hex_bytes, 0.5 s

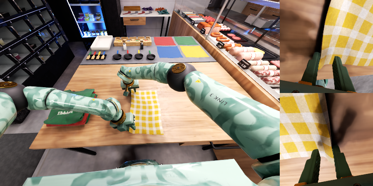R -52 526 437, 11 97 24, -99 12 -4, 24. L -49 526 168, 35 93 -7, 93 -35 5, 25. Base. Head -4 52. Camera 1353, 0 78 62, 100 0 0

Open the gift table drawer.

7CB9697105827C88A5C837E96D76B6AA080B7CCC6A800800800800800
